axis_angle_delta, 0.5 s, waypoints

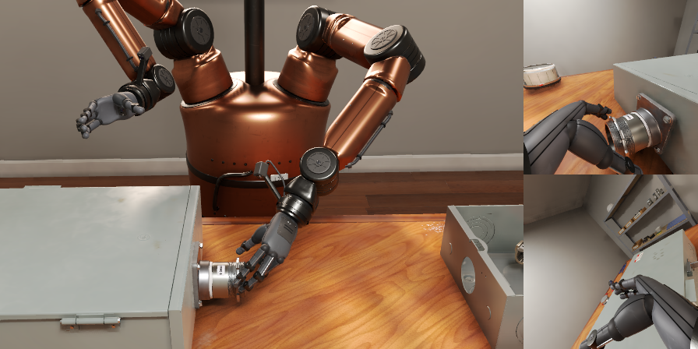R 498 -259 291, 95 32 5, 32 -94 -11, 81, tips 13 -10 103, 18 89 104, 3 90 105, -11 90 102. L 643 -36 71, 0 -71 -71, -100 -1 1, 81, tips 13 10 103, 20 -89 104, 5 -89 105, -8 -34 55. Camera 1448 -23 634, -90 2 -44, 3 100 0

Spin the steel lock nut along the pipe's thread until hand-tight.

right position: -0.1 0.0 0.1; rotation: -0.41 -0.91 -0.06 0.1
left position: -5.3 -0.5 1.6; rotation: 0.24 -0.65 0.72 0.2; gripper: 7.7; thumb: 0.0 0.1 0.0; index: 0.0 -0.1 0.0; middle: 0.1 0.0 0.0; ring: 0.0 0.0 0.0
